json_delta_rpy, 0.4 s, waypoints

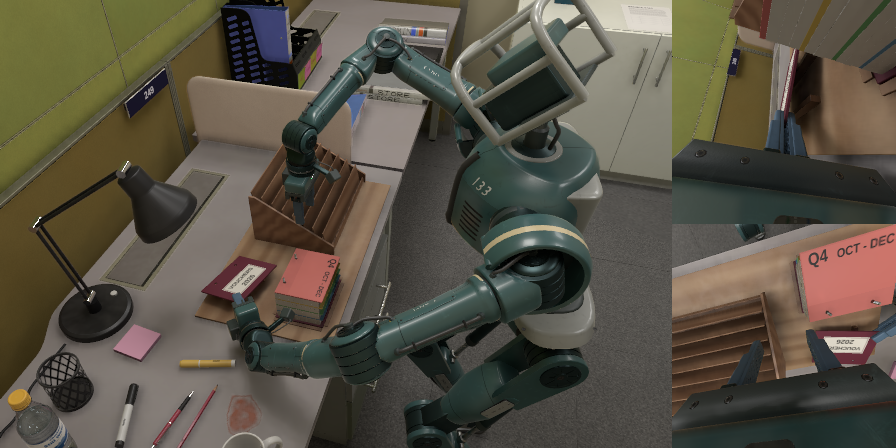R 482 -138 181, 0 0 -100, 22 97 0, 60. L 625 46 55, 47 -86 -19, -10 16 -98, 3. Base. Camera 315 867 1047, 7 -74 -67, -100 -8 -2

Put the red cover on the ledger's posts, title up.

{"right": {"position": {"x": -0.1, "y": 0.1, "z": -0.1}}, "left": {"position": {"x": -10.5, "y": 5.1, "z": 47.2}, "rotation": {"roll": -5.3, "pitch": -3.0, "yaw": 0.7}, "grip": 0.00}, "base": {"forward": 0.0, "left": -0.1, "turn_left": 0.0}}
